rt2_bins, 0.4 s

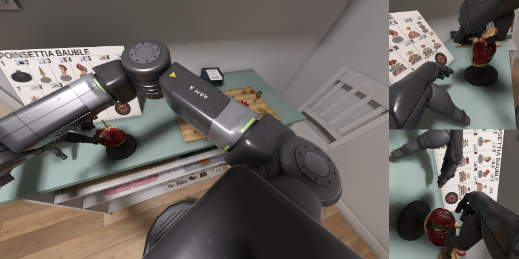R 488 -3 933, -4 -65 -76, 100 -8 1, 20, tips 17 23 106, 17 71 107, 6 43 74, -10 40 66, -22 40 59. L 563 86 861, -37 -39 -84, -31 91 -29, 96, tips 15 12 123, 21 -106 124, 4 -106 125, -13 -107 122, -28 -104 102. Base. Head -43 49. Camera 101 -51 1308, 40 -44 -80, -67 -74 7

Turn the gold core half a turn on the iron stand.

0 128 139 153 133 127 123 204 128 128 128 128 128 128 128 128 128 128 128 128 128 127 129 128 128 128 128 128 128 0 128 128 128 128 128 128 128 128 128 128 128 128 128 128 128 128 128 128 128 128
